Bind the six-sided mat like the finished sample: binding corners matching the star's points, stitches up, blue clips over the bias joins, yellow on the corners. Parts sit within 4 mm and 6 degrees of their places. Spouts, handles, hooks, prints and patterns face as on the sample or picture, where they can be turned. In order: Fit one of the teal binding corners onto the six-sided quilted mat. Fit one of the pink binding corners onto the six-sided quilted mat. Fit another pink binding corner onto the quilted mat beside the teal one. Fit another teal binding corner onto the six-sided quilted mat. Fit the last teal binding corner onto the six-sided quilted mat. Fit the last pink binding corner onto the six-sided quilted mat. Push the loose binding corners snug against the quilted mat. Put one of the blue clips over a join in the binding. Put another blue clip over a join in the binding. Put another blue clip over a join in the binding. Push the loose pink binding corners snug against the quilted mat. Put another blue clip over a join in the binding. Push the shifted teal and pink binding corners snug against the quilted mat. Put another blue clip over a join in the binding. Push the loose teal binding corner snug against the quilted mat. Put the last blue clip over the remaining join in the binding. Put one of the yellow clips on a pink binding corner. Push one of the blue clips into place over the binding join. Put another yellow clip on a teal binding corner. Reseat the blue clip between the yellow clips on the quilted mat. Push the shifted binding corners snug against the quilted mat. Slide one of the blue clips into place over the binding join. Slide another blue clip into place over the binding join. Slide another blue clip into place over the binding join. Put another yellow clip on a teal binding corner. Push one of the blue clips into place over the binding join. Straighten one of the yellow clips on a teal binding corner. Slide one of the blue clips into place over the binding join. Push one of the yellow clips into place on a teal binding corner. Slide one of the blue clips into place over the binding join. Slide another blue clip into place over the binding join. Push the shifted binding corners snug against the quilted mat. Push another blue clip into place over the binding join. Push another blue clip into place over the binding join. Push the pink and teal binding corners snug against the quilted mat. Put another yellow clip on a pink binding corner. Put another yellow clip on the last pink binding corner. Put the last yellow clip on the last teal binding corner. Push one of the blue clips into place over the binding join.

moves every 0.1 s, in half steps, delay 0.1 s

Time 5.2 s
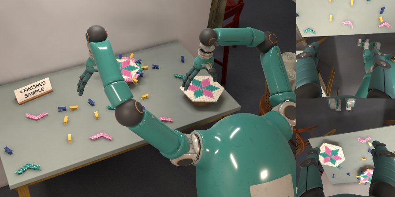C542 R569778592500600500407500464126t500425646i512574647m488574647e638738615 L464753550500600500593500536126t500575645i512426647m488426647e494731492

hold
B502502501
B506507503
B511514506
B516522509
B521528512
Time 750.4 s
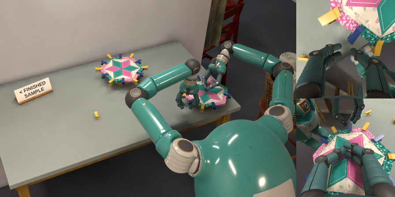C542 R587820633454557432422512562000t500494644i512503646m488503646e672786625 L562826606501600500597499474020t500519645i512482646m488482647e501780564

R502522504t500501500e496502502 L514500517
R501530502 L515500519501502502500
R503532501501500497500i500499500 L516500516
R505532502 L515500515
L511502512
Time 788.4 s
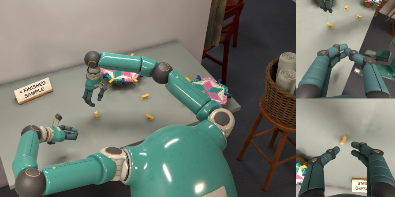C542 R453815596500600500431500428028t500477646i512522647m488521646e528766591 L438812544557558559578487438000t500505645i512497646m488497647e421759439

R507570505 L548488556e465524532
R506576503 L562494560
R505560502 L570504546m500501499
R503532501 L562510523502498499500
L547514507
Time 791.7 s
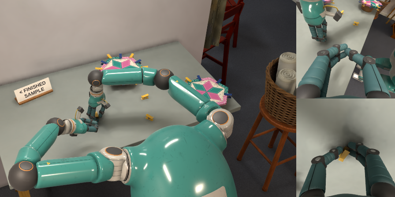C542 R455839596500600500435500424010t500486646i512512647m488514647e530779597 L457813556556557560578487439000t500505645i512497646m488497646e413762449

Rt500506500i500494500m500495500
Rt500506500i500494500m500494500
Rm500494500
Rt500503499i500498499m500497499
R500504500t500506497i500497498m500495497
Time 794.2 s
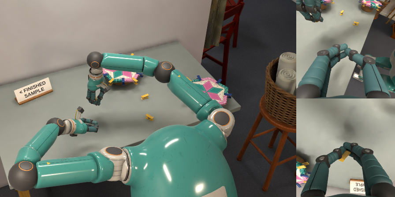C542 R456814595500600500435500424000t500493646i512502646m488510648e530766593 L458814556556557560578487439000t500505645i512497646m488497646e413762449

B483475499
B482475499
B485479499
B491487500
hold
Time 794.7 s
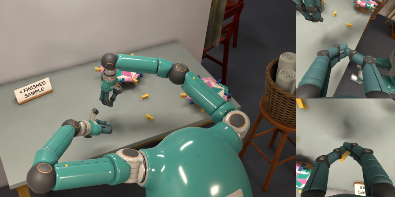C542 R472814593499600500434499424000t500493646i512502646m488510648e546766591 L474813553556557560578487438000t500505645i512497646m488497646e429762447

hold
hold
hold
hold
hold
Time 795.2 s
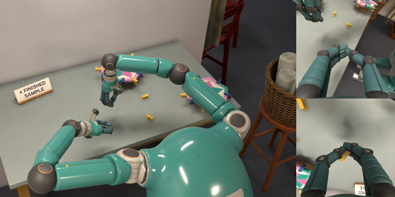C542 R471814593500600500435499424000t500493646i512502646m488510648e545766591 L473813554556557560578487439000t500505645i512497646m488497646e428762447

hold
hold
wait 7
R512498501
R530496502500498500500 L501500502
R557494505498494501500 L506496511
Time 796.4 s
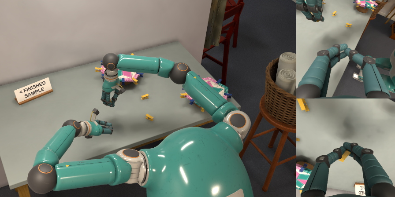C542 R474814594499600500435499424000t500493646i512502646m488510648e548766594 L473813554556557560578487439000t500505645i512497646m488497646e428762447

R583494507498490501500 L515492524
R605494509498488501500e602490563 L530488547
R621496509498488501500 L547486570
R631498511498488501500 L566488585
R630502509498488501500 L583488589500500500500
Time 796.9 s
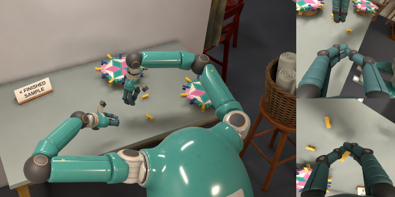C542 R498812595498600499442498419000t500493646i512502646m488510648e570765607 L481811565556557559578487438000t500505645i512497646m488497646e422765458

R628502510498488501500 L595488587e471544652
R628502510497486499500 L602492579e492526654
R628504510496486500500e630504505 L610496568
R629506512496488502500e637504492 L614498559
R629506512498488501500e637506480 L619498556
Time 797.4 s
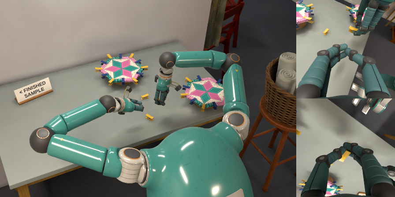C542 R533813598496600497452495412000t500493646i512502646m488510648e604767614 L508809586557557559578487438000t500505645i512497646m488497646e417774498

R629508512498486501500e636504465 L619500556500500500500
R627508516498486501500 L616502558
R625506517498488501500 L614506559
R628506517498488501500 L615508561e591516610
R628506517498488501500 L611508563e600510596
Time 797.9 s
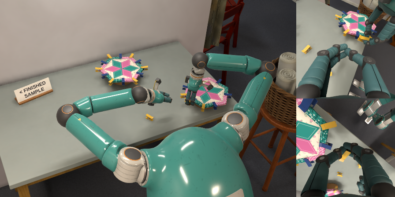C542 R571815603494600495464494407000t500493646i512502646m488510648e648767598 L542810603557558559578487438000t500505645i512497646m488497646e440780541

R628508517498488501500 L610508565e605510584
R625508517498486501500 L610512568e604510571
R626508514499486503500 L607512572e610508561
R624510506499488503500 L604514571e614510552
R614518497499488503500 L604518571e619512543
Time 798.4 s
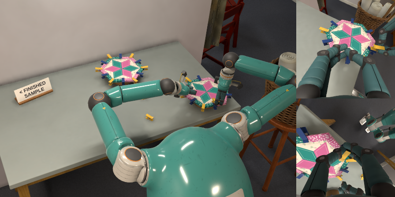C542 R605818606492600494475492403000t500493646i512502646m488510648e671762567 L572813621557558559578487438000t500505645i512497646m488497646e469782560

R594524492500490500500 L597522566e612512530
R561528494500492500500 L576528552e592516518
R533530498 L553536539502500499500e567522509
R507524508 L527538524
R489516513 L507536510
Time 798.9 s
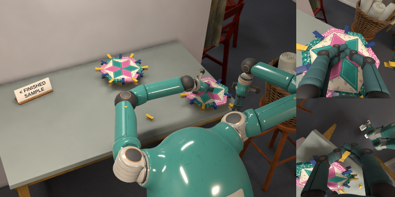C542 R619825605492599493481491402000t500493646i512502646m488510648e675761554 L591821633557558559578487438000t500505645i512497646m488497646e491787564

R488508511 L498530501
L499534498
L499534498
hold
L500534496t500498499
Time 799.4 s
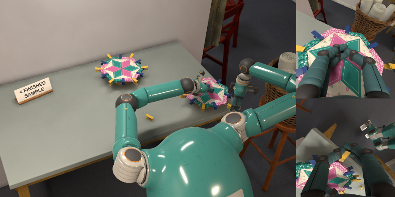C542 R618826607492599493481492402000t500493646i512502646m488510648e674761557 L590821634558555561577487438000t500506645i512497646m488499644e490789564

Lt500499499i500502500
Lm500498502
hold
Li500501499
R502502504
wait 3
R498500508 Lm500497502
R494500515500498500500
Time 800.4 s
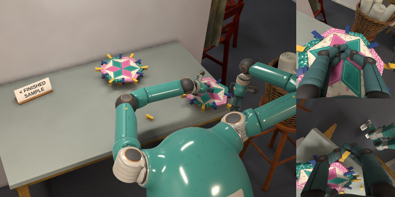C542 R618826607492599493481492402000t500493646i512502646m488510648e674761557 L590821634557555561578487438000t500506644i512497646m488499644e490789564

R489500517 Lt500499500
R485500519 Lt500499499
R482500521
R480500522
R478500523 Lt500499500
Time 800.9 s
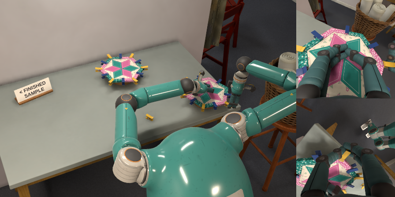C542 R615825611493599493482492402000t500493646i512502646m488510648e672761562 L590821634557555561578487438000t500507644i512498646m488499644e490789564

R478500526t500503499m500490496
R484500520
R491500512
Rt500505497i500497498m500490496
hold
